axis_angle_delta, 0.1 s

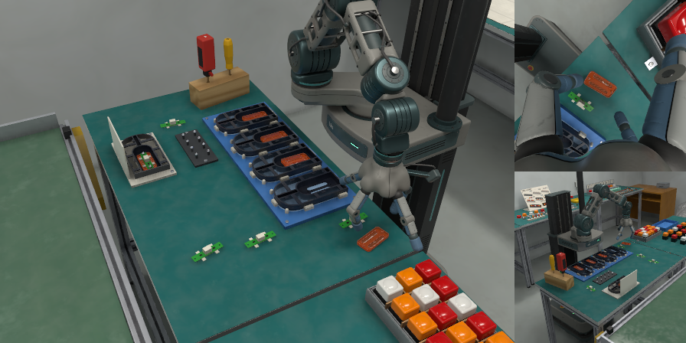R 286 325 879, 0 0 -100, 100 2 0, 85, tips 0 -52 158, 124 0 138, 0 52 158, -124 0 138. Base. Camera 913 941 1675, -37 -69 -62, -88 47 -1

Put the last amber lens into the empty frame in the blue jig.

position: 0.0 -0.1 -0.1; rotation: 0.00 0.00 1.00 12.0; gripper: 8.5; thumb: 0.0 0.0 0.0; index: 0.0 0.0 0.0; middle: 0.0 0.0 0.0; ring: -0.1 0.0 0.0
base: 0.0 0.0 0.0
